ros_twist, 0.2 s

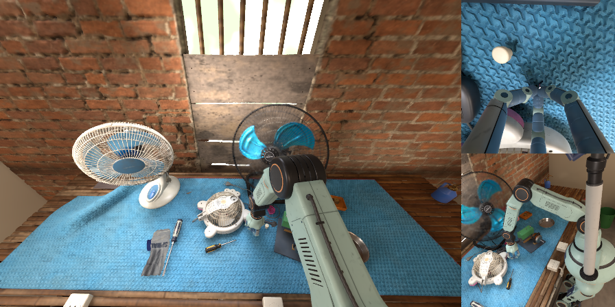R 471 91 737, 0 0 -100, -66 75 0, 0, tips 0 -9 145, 5 3 144, -6 4 145. Base. Camera 57 211 1569, 80 1 -60, 1 -100 0

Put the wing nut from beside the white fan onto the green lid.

twist: {linear: {x: 0.000, y: 0.000, z: 0.053}, angular: {x: 0.00, y: 0.00, z: 0.00}}
gripper: {position: 0.000}
thumb: {thumb_x: 0.000, thumb_y: 0.000, thumb_z: 0.000}
index: {index_x: 0.000, index_y: 0.000, index_z: 0.000}
middle: {middle_x: 0.000, middle_y: 0.000, middle_z: 0.000}
cmd_vel: {linear: {x: 0.000, y: 0.000}, angular: {z: 0.00}}
